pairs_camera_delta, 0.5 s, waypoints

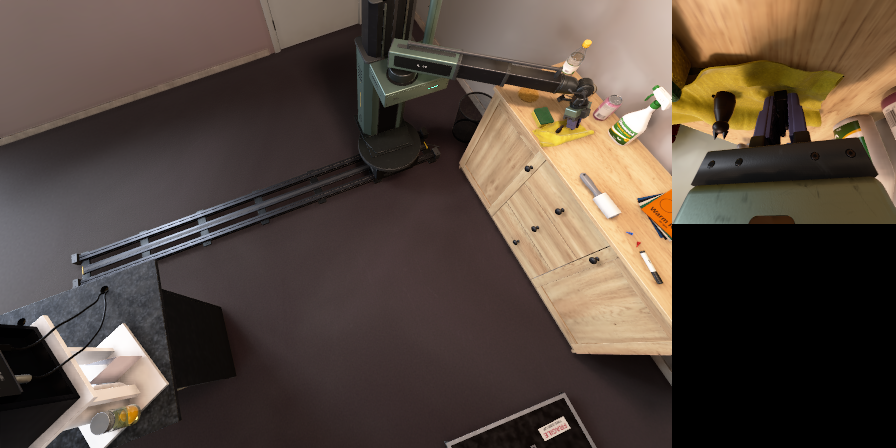R 1121 -469 1511, 28 64 72, 84 -52 14, 13. Base. Camera 2144, -8 -37 -93

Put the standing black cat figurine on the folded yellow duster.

position x=+0 y=+0 z=+0 rotation rx=+0.0 ry=+0.2 rz=-0.2 grip=+22 | base forward=+0 left=+0 turn_left=+0.0
